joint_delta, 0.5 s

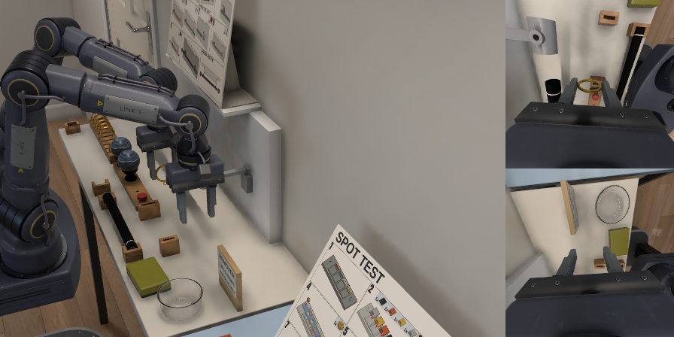R joints -31 11 -58 90 -9 76 -114, 392 -407 180, -1 0 -100, -100 -1 1, 50. L joints -50 47 1 71 -14 79 146, 394 -147 151, -1 1 -100, -100 -2 1, 46. Torso joints 405. Base. Camera 32 -1609 954, 33 82 -47, 92 -38 -2

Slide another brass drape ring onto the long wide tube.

R499499500500500501500500 L530614490297500574443494 B500500500
